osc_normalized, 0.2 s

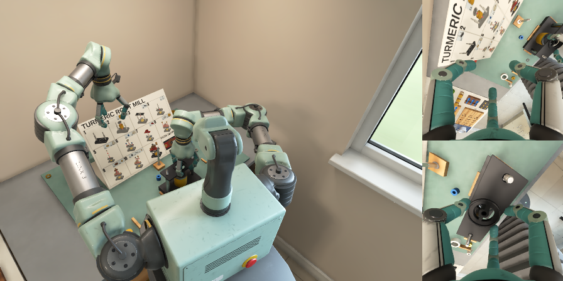R 423 -110 142, 0 0 -100, -96 -27 0, 58, tips 0 -51 147, 24 18 145, -25 18 145. L 603 98 342, 0 0 -100, -25 -97 0, 68, tips 0 42 146, 36 -21 147, -36 -21 146. Base. Camera -275 223 986, 62 -41 -67, -50 -86 6

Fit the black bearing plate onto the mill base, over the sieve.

[0.004, 0.000, -0.065, 0.000, 0.000, 0.000, 0.39, 0.000, 0.000, 0.000, 0.000, 0.000, 0.000, 0.000, 0.000, 0.000, 0.000, -0.002, 0.000, 0.000, 0.000, 0.000, 0.04, 0.000, 0.000, 0.000, 0.000, 0.000, 0.000, 0.000, 0.000, 0.000, 0.000, 0.000, 0.000]
